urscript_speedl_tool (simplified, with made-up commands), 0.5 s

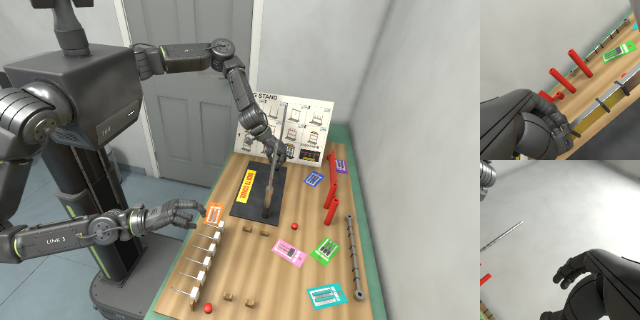R -88 483 388, 86 50 4, 49 -86 12, 38, tips 13 14 105, 20 64 106, 5 65 105, -8 33 56, -18 32 50. L 154 554 712, 5 100 1, -97 5 24, 3, tips 13 -32 104, 20 -47 105, 6 -47 105, -9 -36 47, -18 -35 42. Base. Camera 706, 2 60 80, 100 -4 0

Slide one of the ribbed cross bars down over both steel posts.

right: speedl(in_tool([0.000, 0.000, 0.000, 0.00, 0.00, 0.00]), a=5)
right: rq_move(135)
right: set_thumb([0.000, 0.000, 0.000])
right: set_index([0.000, 0.000, 0.000])
right: set_middle([0.000, 0.000, 0.000])
right: set_ring([0.000, 0.000, 0.000])
right: set_little([0.000, 0.000, 0.000])
left: speedl(in_tool([-0.001, 0.000, 0.003, 0.00, 0.00, 0.00]), a=5)
left: rq_move(212)
left: set_thumb([-0.005, 0.051, 0.016])
left: set_index([0.004, -0.031, 0.008])
left: set_middle([0.003, -0.036, 0.012])
left: set_ring([-0.001, 0.002, 0.002])
left: set_little([-0.001, 0.000, 0.002])
set_base([0.000, 0.000, 0.000])
